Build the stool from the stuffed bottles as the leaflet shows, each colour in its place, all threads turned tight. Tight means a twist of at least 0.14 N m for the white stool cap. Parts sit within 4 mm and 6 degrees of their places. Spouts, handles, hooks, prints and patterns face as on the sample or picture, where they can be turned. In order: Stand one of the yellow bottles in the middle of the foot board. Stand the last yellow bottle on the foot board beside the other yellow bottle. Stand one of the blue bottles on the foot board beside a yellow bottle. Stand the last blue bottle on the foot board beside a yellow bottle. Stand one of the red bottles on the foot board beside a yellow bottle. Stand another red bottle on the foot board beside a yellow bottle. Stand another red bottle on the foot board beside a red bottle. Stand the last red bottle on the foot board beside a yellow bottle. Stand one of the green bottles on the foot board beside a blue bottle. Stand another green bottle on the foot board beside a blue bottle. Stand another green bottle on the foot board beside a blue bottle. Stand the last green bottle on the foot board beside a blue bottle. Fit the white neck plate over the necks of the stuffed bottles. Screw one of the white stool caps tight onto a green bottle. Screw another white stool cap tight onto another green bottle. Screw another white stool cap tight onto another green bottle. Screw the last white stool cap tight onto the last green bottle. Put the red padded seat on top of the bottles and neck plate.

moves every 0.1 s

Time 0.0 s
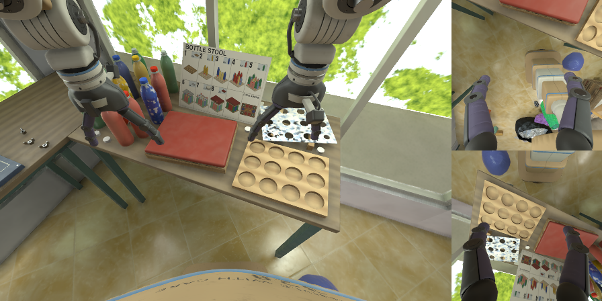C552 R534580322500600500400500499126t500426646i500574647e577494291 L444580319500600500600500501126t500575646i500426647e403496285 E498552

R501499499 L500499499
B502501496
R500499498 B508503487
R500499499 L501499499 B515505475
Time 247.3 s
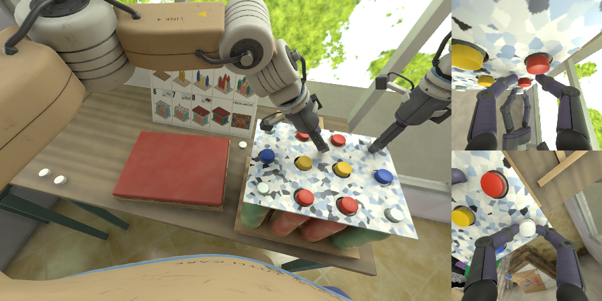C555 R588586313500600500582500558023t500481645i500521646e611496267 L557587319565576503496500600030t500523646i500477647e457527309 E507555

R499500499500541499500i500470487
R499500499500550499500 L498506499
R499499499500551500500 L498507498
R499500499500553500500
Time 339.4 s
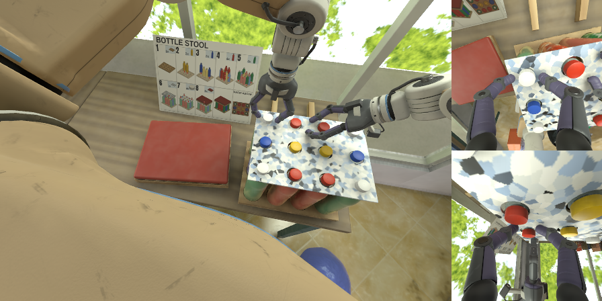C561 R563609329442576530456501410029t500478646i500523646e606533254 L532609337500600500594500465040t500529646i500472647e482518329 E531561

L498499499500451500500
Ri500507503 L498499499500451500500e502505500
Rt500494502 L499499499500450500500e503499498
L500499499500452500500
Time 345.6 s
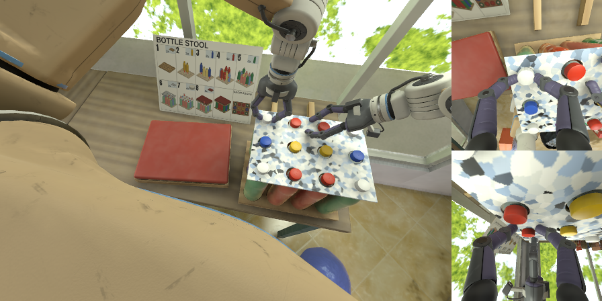C561 R563609329442576529456500410030t500476646i500523647e605533254 L532609337500600500593500464023t500519645i500479646e483513327 E531561

L498501501500548500500e502503500
L499501501500530500500
L499501500500511500500
Ri500504501
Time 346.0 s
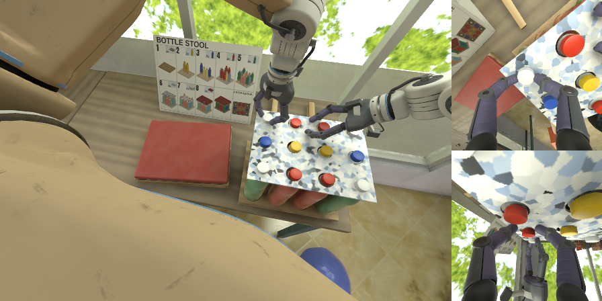C561 R563609329442576529456500410030t500476646i500522647e605533254 L531609337500600500568500427022t500519645i500479646e483513327 E531561

L499501500501501500500
Rt500501499
Ri500504502
Rt500501500i500504502 L499501500500502500500
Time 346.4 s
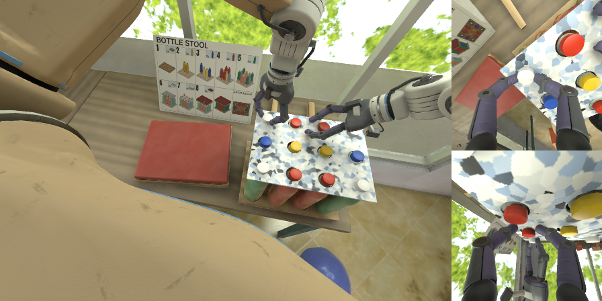C561 R563609329442576529456500410029t500477645i500523646e605533254 L531609337500600500568500426022t500519645i500479646e483512327 E531561

R500507496 L499501500500511500500
Ri500505502 L499501500500520500500e502506501
R501508496 L500501500501515500500
hold
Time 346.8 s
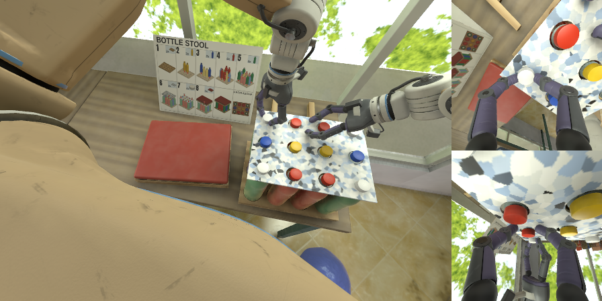C561 R563609329442576529456500410029t500477646i500522646e606533254 L531609337500600500553500415023t500519645i500479646e483513327 E531561

hold
R500502496 L499500500500500500500t500479490i500532485
R500496496 L499500500500499500500t500492498i500512497
R500484497i500505502 L499499500t500501500i500499500
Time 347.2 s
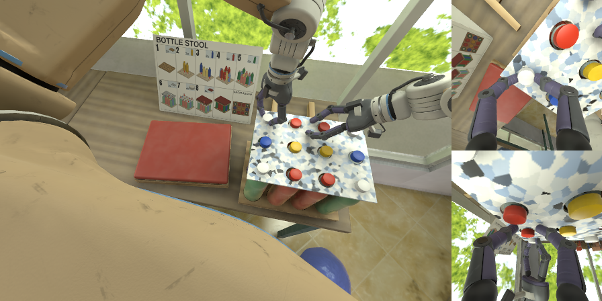C562 R563609328442576529455500411031t500477646i500525648e606532253 L531609337500600500553500415023t500519645i500479646e482513327 E531561

R499473498t500499500i500502500 L499498499t500503500i500497500
R499474498i500498499 L499494498t500504500i500495500
R498483498i500496498 L498487498t500509500i500491500
R498491498i500497499 L498478499t500509500i500493500
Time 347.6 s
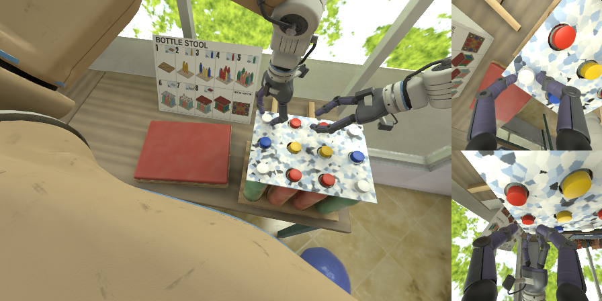C562 R563600328443577529455500411032t500477646i500525647e607526251 L531607336500600500553500415035t500525646i500474646e481511326 E531561

L499472499t500505500i500496500
L499476498
R499499499 L499484498
L499492499
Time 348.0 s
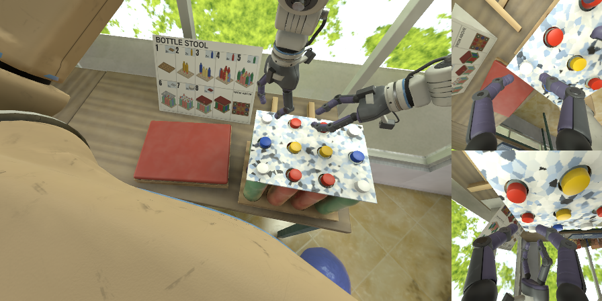C562 R563599328443577529455500410030t500476646i500523647e607525252 L531597336500600500553500415044t500530646i500470646e480505325 E531561

hold
hold
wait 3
R498498499
hold
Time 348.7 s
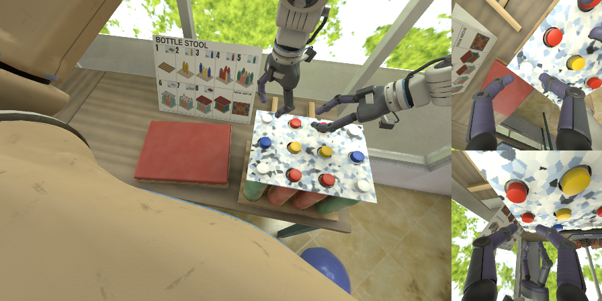C562 R562599328442577529455500410030t500476646i500523647e607525252 L531597336500600500553500415044t500530646i500470646e480505324 E531561

hold
hold
B499503501
B498511504
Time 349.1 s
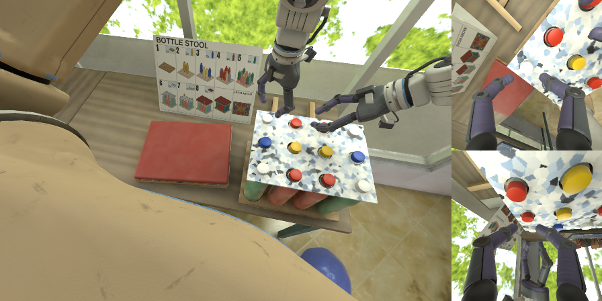C561 R562599328442576529455500410030t500476646i500523647e606525251 L531597336500600500553500415044t500530646i500470646e480505325 E531561

B496523508
B493534511
B490544515
B489551518
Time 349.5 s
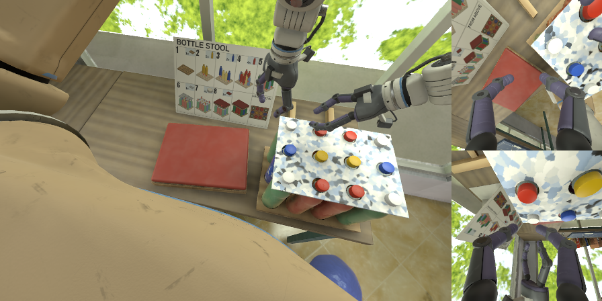C562 R561599328442577529456500410030t500476646i500523647e605525252 L530597337500600500553500415044t500530646i500470646e478505325 E531561

R499499498 L498498498 B488555519
B488555519
B488555519
B489549517
